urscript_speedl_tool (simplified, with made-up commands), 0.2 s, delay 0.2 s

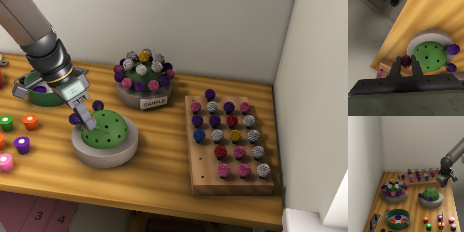R -174 581 696, 38 92 -7, -53 28 80, 24. Camera 736, 3 62 78, 100 -4 0

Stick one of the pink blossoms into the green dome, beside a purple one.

speedl(in_tool([0.094, 0.166, -0.007, 0.33, -0.59, -0.09]), a=5)
rq_move(210)
